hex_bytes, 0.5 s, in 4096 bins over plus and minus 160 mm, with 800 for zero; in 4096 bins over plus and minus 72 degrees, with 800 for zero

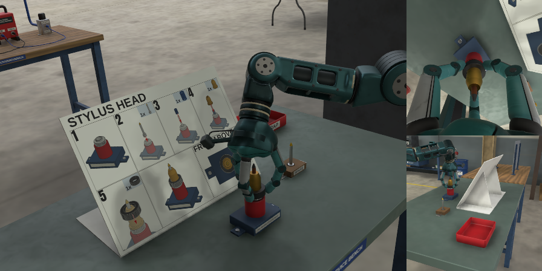R 68 505 784, 0 100 1, 43 -1 90, 39, tips 0 -28 152, 24 14 152, -25 14 152. Camera 1448, -3 43 90, 100 8 0

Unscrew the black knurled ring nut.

8007FC7FF805803863A808007548258B586983174E865832
